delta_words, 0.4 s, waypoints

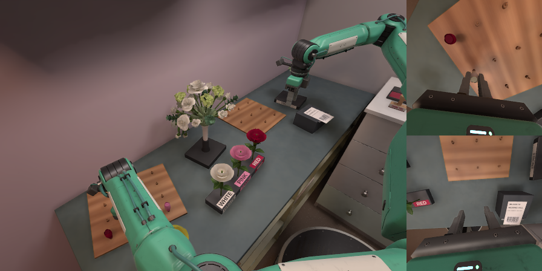R 364 492 785, 0 100 0, 63 0 77, 47. L -230 629 342, 0 100 1, 21 -1 98, 18. Base. Camera 687, -2 65 76, 100 3 0

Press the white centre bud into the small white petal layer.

R right 0 tipaway 0 L right 103 up 113 away 41 cw 12 close 3 B500500500
